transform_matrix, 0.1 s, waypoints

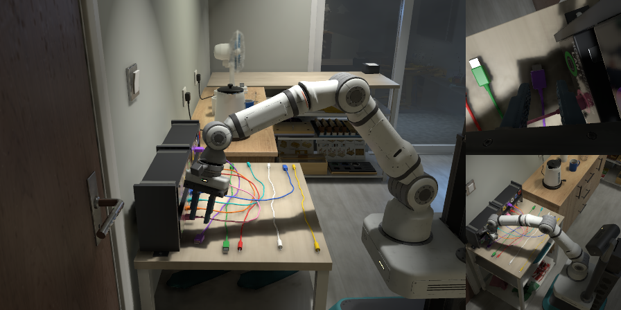R 709 174 71, 22 19 -96, 93 -32 15, 30. Base. Camera 637 1154 624, -2 -93 -36, -100 2 -1
matrix: 0.277 0.935 0.222 0.709 0.929 -0.319 0.186 0.174 0.245 0.155 -0.957 0.071; gripper: 0.030
base: 0.000 0.000 0.000

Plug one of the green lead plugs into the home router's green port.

matrix: 0.256 0.941 0.222 0.710 0.933 -0.301 0.196 0.178 0.251 0.157 -0.955 0.037
